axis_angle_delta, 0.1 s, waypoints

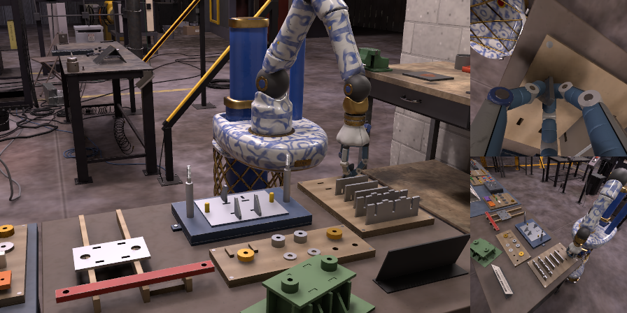R 390 107 861, 0 0 -100, 100 1 0, 2, tips 0 -12 146, 5 5 145, -6 5 144. Base. Camera 1561 -680 1388, -89 32 -33, 34 94 0

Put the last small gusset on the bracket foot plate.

position: 0.0 0.0 0.4; rotation: 0.22 0.04 -0.97 0.3; gripper: 0.0; thumb: 0.0 1.5 -0.8; index: -1.5 -1.1 -1.1; middle: 1.3 -0.9 -0.9
base: 0.0 0.0 0.0
